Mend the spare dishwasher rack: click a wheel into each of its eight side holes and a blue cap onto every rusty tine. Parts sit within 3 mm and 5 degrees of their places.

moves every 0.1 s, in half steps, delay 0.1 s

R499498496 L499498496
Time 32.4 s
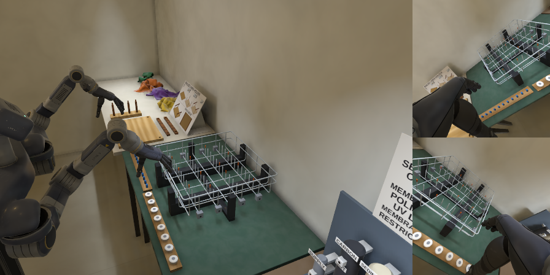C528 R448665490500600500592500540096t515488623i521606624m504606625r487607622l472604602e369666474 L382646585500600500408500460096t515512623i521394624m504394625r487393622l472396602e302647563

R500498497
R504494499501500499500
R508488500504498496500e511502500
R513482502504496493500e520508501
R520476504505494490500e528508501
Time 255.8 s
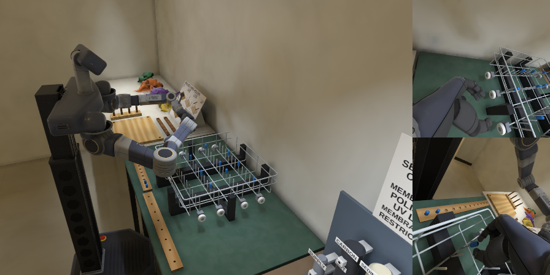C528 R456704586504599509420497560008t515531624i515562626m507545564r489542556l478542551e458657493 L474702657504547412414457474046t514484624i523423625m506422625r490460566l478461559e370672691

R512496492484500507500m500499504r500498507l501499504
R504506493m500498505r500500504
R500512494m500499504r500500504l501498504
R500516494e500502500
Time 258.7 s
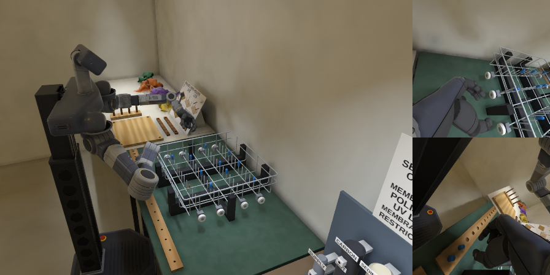C528 R420725572510598520434491574010t515529624i515565625m506543574r490540566l479539559e441665468 L474702657504547412414457474046t514484624i523423625m506422625r490460566l478461559e370672692

R497532497
hold
hold
hold
R496510498
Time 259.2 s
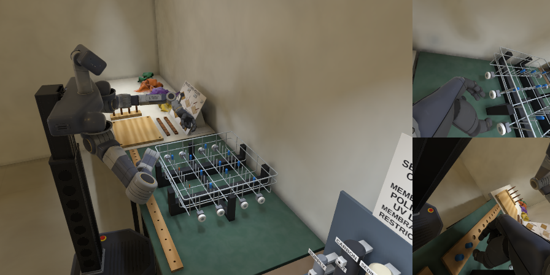C528 R420731572510597520434492575010t515529624i515565625m506543574r490540566l479539559e440669468 L474702657504547412414457474046t514484624i523423625m506422625r490460566l478461559e370672692

R492522497
R494526497
R497526497t500504500i500496500
R499520499t500505500
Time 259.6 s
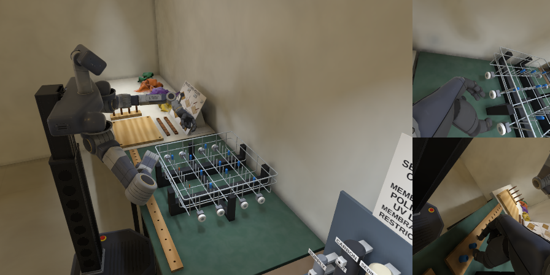C528 R419735571510597520434492575010t515529624i515565625m506543574r490540566l479539559e439671468 L474702657504547412414457474046t514484624i523423625m506422625r490460566l478461559e370672692

R499512499t500505500i501495500
Rt500505500i501495500
Rt500504500i501495500
Rt500505500i500495500
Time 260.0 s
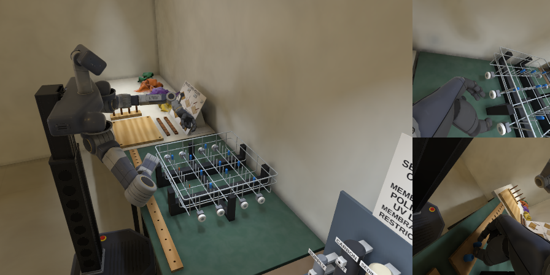C528 R419738571510597520434492575002t515534624i516560625m506543574r490540566l479539559e438672468 L474702657504547412414457474046t514484624i523423625m506422625r490460566l478461559e370672692

Rt500502499i500497499
Rt501507497i501493497m500500498r500500498l500500499
R499496499t501510496i502490496m500500497r500500497l500500497
R499478499m500500497l501500497
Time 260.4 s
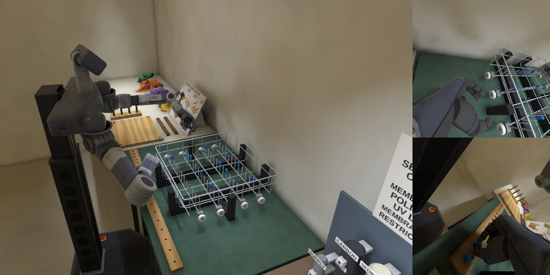C528 R419738571510597520434492575000t515535624i516558625m506543574r490540566l479539559e438672468 L474702657504547412414457474046t514484624i523423625m506422625r490460566l478461559e370672692

R499456499t501510497m500500497r500500497
R501432499m500500497r500500497l501501497
R506414497m500500497e511454495
R510396496500502500500m500500497r500500497e512442492
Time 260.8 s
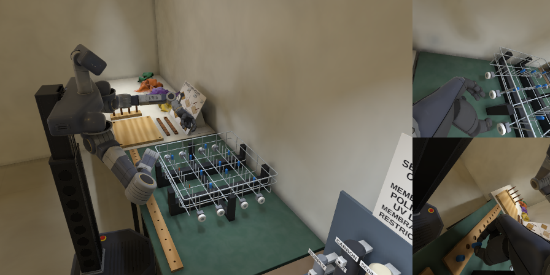C528 R419728571510597520434492575000t515536624i516557625m506544570r490540562l479539556e439668467 L474702657504547412414457474046t514484624i523423625m506422625r490460566l478461559e370672692

R514384495500504500500m500500497r500501497l500500498e506444489
R524378494500506500500e502446490
R538380491500506500500m500500497r500501497l500501498e499452490
R567400484500506500500e493466490
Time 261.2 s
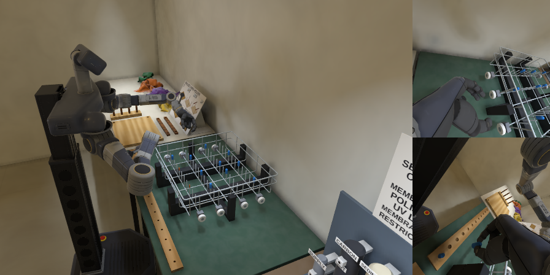C528 R424704570511597520436492577000t515536624i516557625m506544567r490541559l479540553e441656465 L474702657504547412414457474046t514484624i523423625m506422625r490460566l478461559e370672692

R597428478501508501500m500500497r500501498l500501499e489480488
R615466474501510501500
R624500472500508500500
R613526474500508500500m500501499r500502499l500501500e507522510
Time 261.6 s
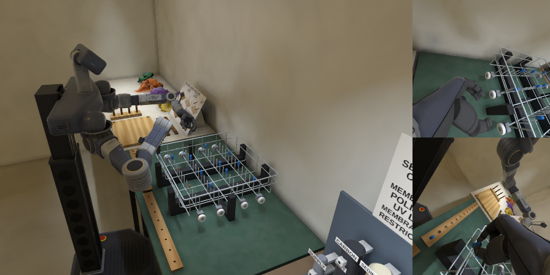C528 R443688566512597519441491580000t515536624i516557625m506544564r490542556l478541551e439651463 L474702657504547412414457474046t514484624i523423625m506422625r490460566l478461559e370671691

R594542478e508522512
R564548484499504499500e505524509
R537544490e504520507
R516528493
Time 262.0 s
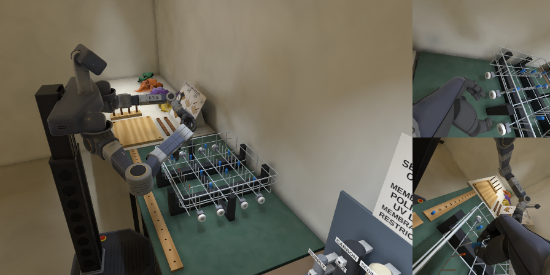C528 R464696561512597519444491583000t515536624i516557625m506545563r490543556l478542551e440657464 L474702657504547412414457474046t514484624i523423625m506422625r490460566l478461559e370672692

hold
hold
hold
R499508499
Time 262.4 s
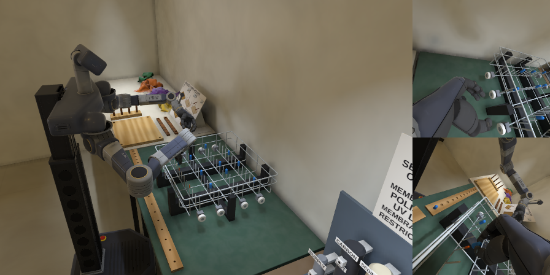C528 R466699560513597518444492583000t515536624i516557625m506545563r490543556l478542551e440659465 L474702657504547412414457474046t514484624i523423625m506422625r490460566l478461559e370672692

R499516499
R497520497
R497522497
R497526500
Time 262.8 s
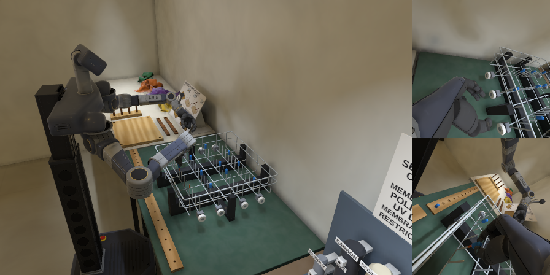C528 R466703560513597518445492583000t515536624i516557625m506545563r490543556l478542551e439661465 L474702657504547412414457474046t514484624i523423625m506422625r490460566l478461559e370672692

R497526500
R499516499e500506503
Re500498500
hold
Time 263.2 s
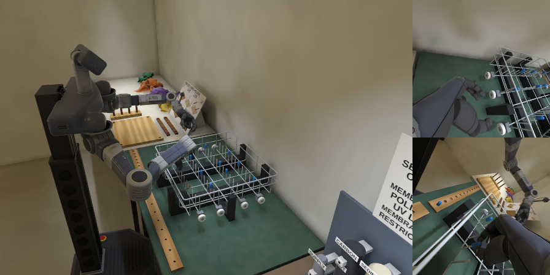C528 R466708560513597518445492583000t515536624i516557625m506545563r490543556l478542551e439663465 L474702657504547412414457474046t514484624i523423625m506422625r490460566l478461559e370671692

hold
R497496500t502507498i501493498
R497494500t500502499i500498499
R499496499t500499500i500501500
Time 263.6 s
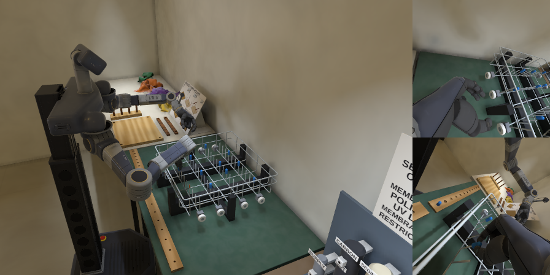C528 R466707560513597518445492583000t515536624i516558625m506545563r490543556l478542551e439663465 L474702657504547412414457474046t514484624i523423625m506422625r490460566l478461559e370672691

R499496499499500501500t500498500i500502500
R501486499490500507500t500497500i500503500
R503476497480500513500t500497500i500503500
R509478492477500516500m500500501r500499501l500500501
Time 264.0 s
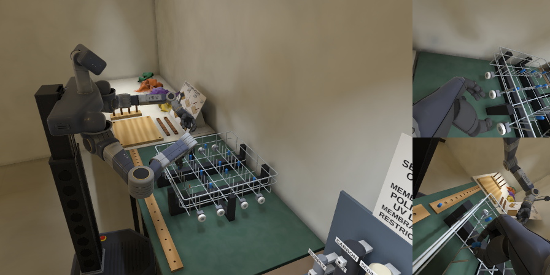C528 R467704560507599511445495583005t515533624i516561625m506545563r490543556l478542551e443658468 L474702656504547412414457474046t514484624i523423625m506422625r490460566l478461559e370671691

R513486488478498515500t500498500i499502500m500500502r500499502l500500503
R509496489486498508500m500499507r500498506l501498505
R503504494494500503500m500499505r500499504l500499503e508492509
R500512494m500499507r500497504l501498504e501500501
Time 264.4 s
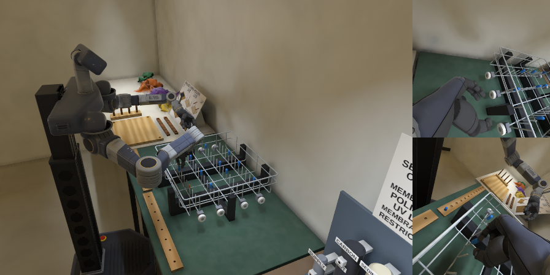C528 R468703558500600500444500583007t515531624i516563625m506544567r490542560l478541555e447654472 L474702657504547412414457474046t514484624i523423625m506422625r490460566l478461559e370672692

R500516494m500500505r500498504e499504499
R502522493m500500505l501499503
R503528492i499502501m500500502
Rm500500501r500501501
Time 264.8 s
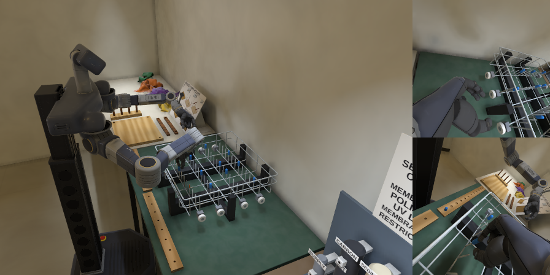C528 R468704558499600501445499583006t515531624i516561624m506543573r490539564l479539558e447654472 L473702657504547412413457474046t514484624i523423625m506422625r490460566l478461559e370671692

R505526490r500501501
Ri499504502
Ri499505502
R505524490t500498500i499507502
R503510494i499508502r500500501l500500501
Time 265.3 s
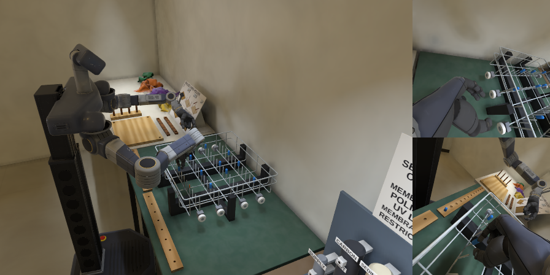C528 R468704558499600502444498583007t515530624i516561625m506543574r490540565l479539559e447655472 L473702657504547412413457474046t514484624i523423625m506422625r490460566l478461559e370672691

R500492497m500500501
R489474500i499507501
R474454502500500497500i499501500e497476494
R457442504503498497500i500497499e493470490
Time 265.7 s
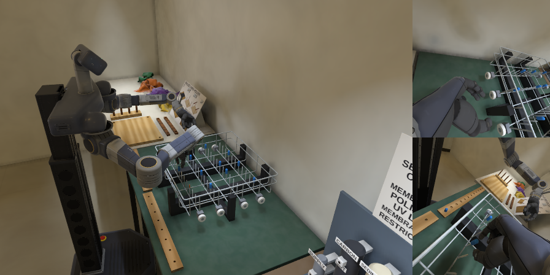C528 R467700557500600500444500583012t515529624i515569626m507543574r490540566l479539560e447653472 L474703656504547412414457474046t514484624i523423625m506422625r490460566l478461559e370672692

R439440505504496499500e491468487
R419450507504496499500e485478481
R399466509506496500500e481490477
R388486512507494499500i500499500e480504478
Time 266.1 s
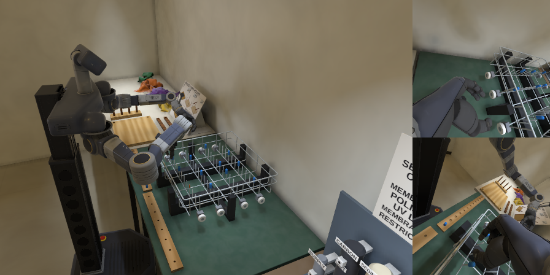C528 R452689559501600503442498582011t515529624i515566625m507543574r490540566l479539560e444647468 L474702657504547412414457474046t514484624i523423625m506422625r490460566l478461559e370672692

R386512510509492497500e482514481 Le504502499
R401548508508492500500e484530485
R423582506508494500500e483548488
R452604504507494499500e485562492
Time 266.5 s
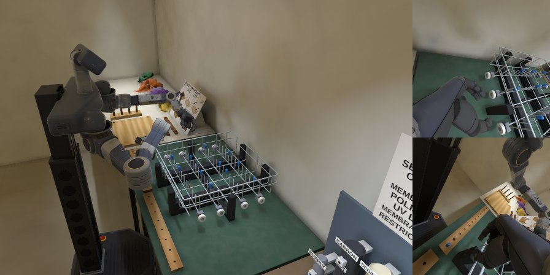C528 R430695562502600509438495578010t515529624i515565625m507543574r490540566l479539560e440649464 L474702657504547412414457474046t514484624i523423625m506422625r490460566l478461559e370672691

R473612500506494500500e485564498
R483610499504496499500e483560499
R489602500504498499500e484552504
R493582498e487540504
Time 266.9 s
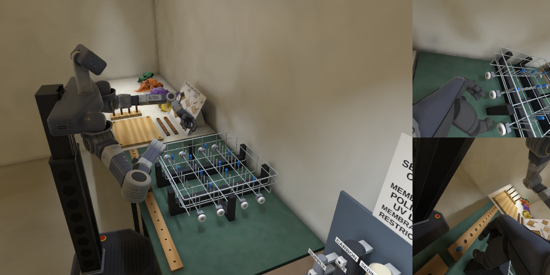C528 R424719563502599513435492576010t515529624i515565625m507543574r490540566l479539560e436663463 L474702657504547412414457474046t514484624i523423625m506422625r490460566l478461559e370672691

R494560497e493526504
R497532497e497514503
Re500504503
hold
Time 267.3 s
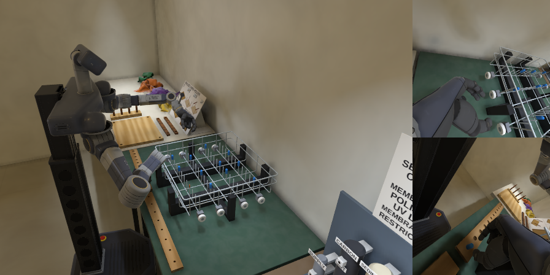C528 R423731563502599513435491576010t515529624i515565625m507543574r490540566l479539560e434669463 L474702657504547412414457474046t514484624i523423625m506422625r490460566l478461559e370672691

hold
R494510500
R493522498
R494528497
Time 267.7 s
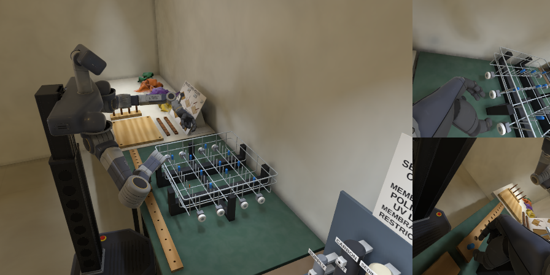C528 R423732563502599513435491575010t515529624i515565625m507543574r490540566l479539560e434670463 L474702657504547412414457474046t514484624i523423625m506422625r490460566l478461559e370672691

R496526498t500503500i500495500
R499520499t500504500
R499512499i501494500
Rt500504500i501494500
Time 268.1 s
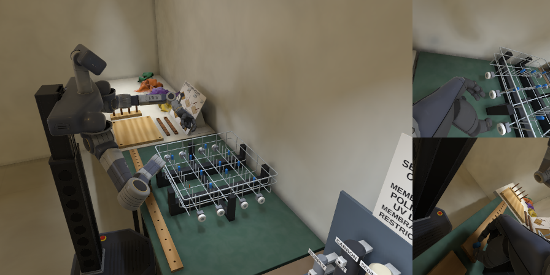C528 R422737563502599513435491576006t515532624i515561626m507543574r490540566l479539560e433673464 L474702657504547412414457474046t514484624i523423625m506422625r490460566l478461559e370672691

Rt500503500i501494500
Rt500504500i501494500
R499500499t500501500i500497499
Rt501505498i501493497m500500498r500500499l500500499
